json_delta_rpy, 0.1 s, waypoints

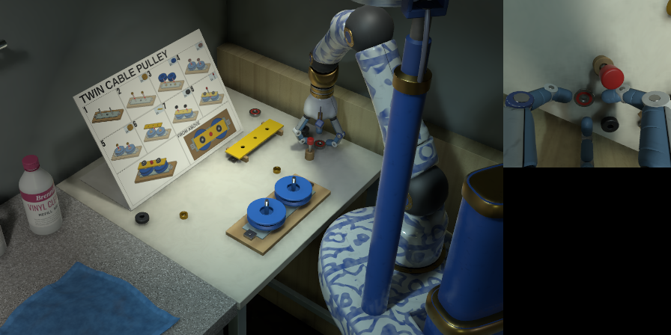R 499 13 20, 0 0 -100, 84 54 0, 47, tips 0 -32 133, 27 16 133, -27 16 132. Base. Camera -831 706 1130, 73 -28 -63, -35 -94 0

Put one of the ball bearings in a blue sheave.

{"arm": {"position": {"x": -0.7, "y": -2.8, "z": -4.4}, "rotation": {"roll": 0.0, "pitch": 0.1, "yaw": -1.4}, "index": {"index_x": 0.3, "index_y": -0.4, "index_z": -0.5}, "middle": {"middle_x": -0.2, "middle_y": 0.0, "middle_z": 0.0}}, "base": {"forward": -0.3, "left": 0.2, "turn_left": 0.0}}
